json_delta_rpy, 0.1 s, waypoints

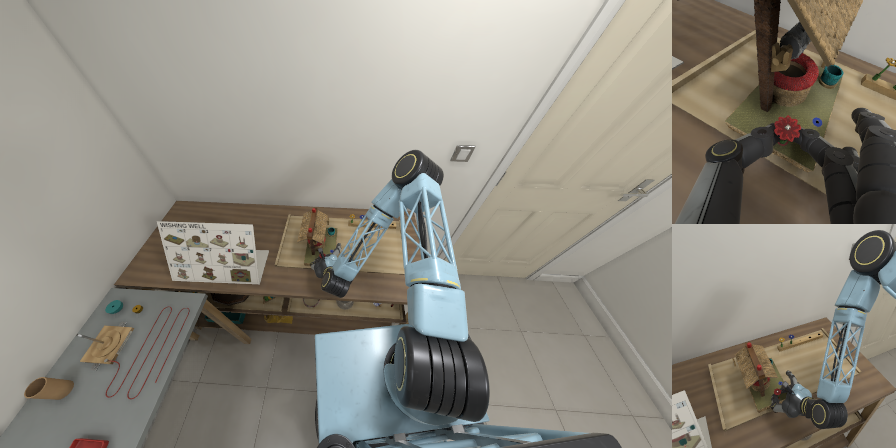R 590 200 63, 78 15 -61, 26 -96 10, 2, tips 0 -13 175, 30 97 176, 0 12 178, -30 97 176. Camera 17 195 998, 64 -7 -76, -10 -99 0

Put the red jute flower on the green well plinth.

{"arm": {"position": {"x": -0.1, "y": 0.2, "z": -0.4}, "rotation": {"roll": -0.3, "pitch": -0.2, "yaw": 0.0}, "grip": 0.16, "thumb": {"thumb_x": 0.0, "thumb_y": -13.7, "thumb_z": 0.5}, "index": {"index_x": 0.0, "index_y": 18.3, "index_z": -11.2}, "middle": {"middle_x": 0.0, "middle_y": 10.7, "middle_z": 0.1}, "ring": {"ring_x": 0.0, "ring_y": 16.3, "ring_z": -9.7}}}
